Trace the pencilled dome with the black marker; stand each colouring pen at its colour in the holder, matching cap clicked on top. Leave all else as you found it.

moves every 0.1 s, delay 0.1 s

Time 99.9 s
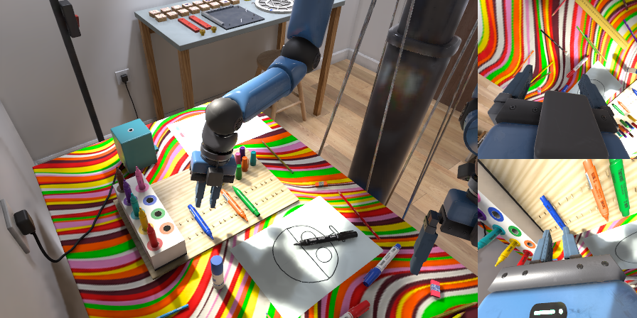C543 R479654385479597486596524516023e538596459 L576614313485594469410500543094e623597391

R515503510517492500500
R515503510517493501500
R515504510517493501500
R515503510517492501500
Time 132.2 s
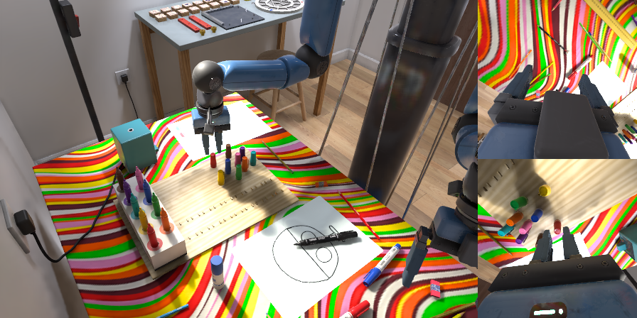C543 R480657436500600500402500478023e549608475 L576625314485594469410500543094e623606391

R500500500e497517498 L500516500e500517500
Re497514498 L500514500e500514500
R500500500e497511498 L500511500e500511500
Re498508499 L500507500e500508500
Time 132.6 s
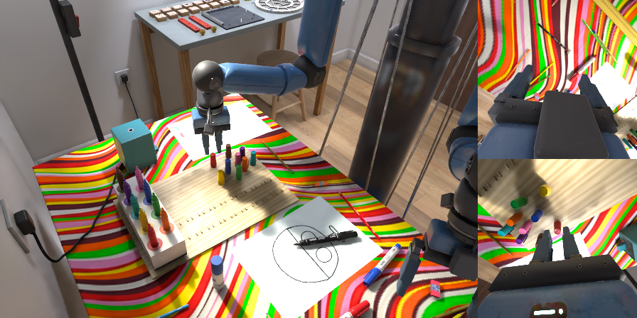C543 R480657436500600500402500478023e548615475 L576632313485594469410500543094e623613391

L500503500
hold
hold
hold
R500510501
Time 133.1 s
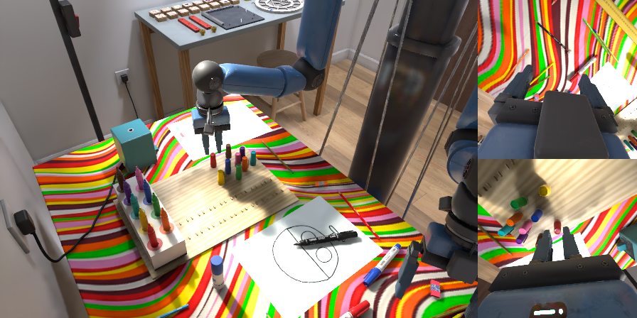C543 R480657436500600500402500478023e548617475 L576633313485594469410500543094e623615391

R500520501
R500522501
R500518501
R500512500
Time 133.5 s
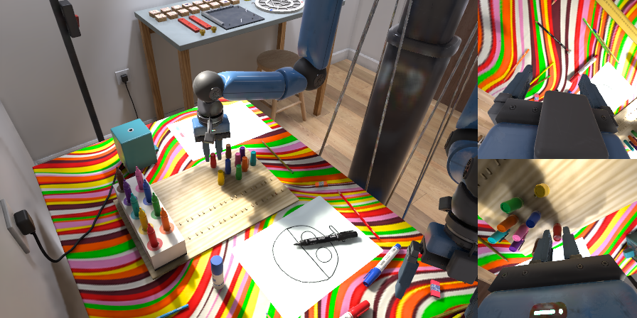C543 R480665437500600500402500478023e549617475 L576633313485594469410500543094e623615391

R500506500
R500502500500500500500
hold
R500499500500500500490
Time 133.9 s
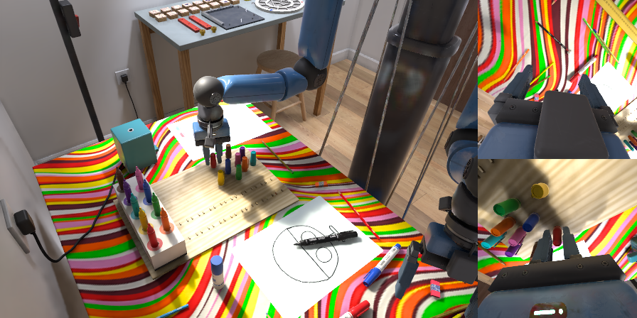C543 R480668437500600500402500478023e549617475 L576633313485594469410500543094e623615391

hold
R500500500
hold
hold
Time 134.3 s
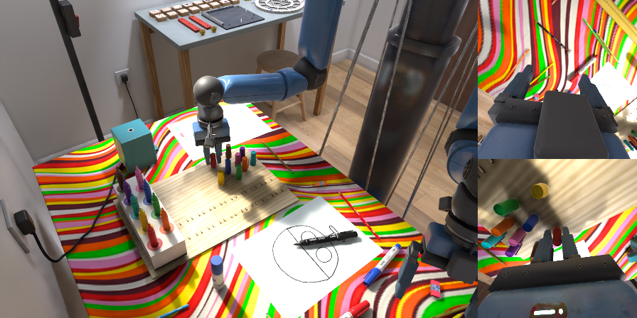C543 R480667437500600500402500478021e549617475 L576633313485594469410500543094e623615391

R500500500500500500496
hold
hold
R501506500
R501508500500500500490
